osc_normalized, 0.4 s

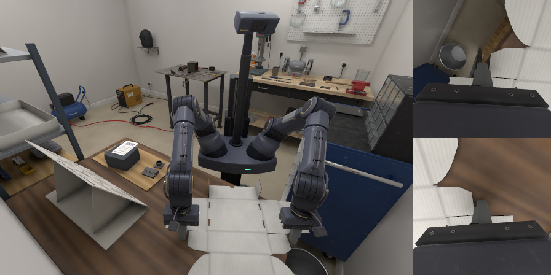R 636 -218 13, 14 1 -99, 6 -100 0, 0. L 613 160 13, 13 2 -99, 6 -100 -1, 0. Base. Camera 986 -113 640, -84 -7 -53, -9 100 1

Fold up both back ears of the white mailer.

[0.003, 0.065, 0.042, 0.000, 0.000, 0.000, 1.00, 0.006, -0.053, 0.047, 0.002, -0.007, 0.003, 1.00, 0.000, 0.000, 0.000]
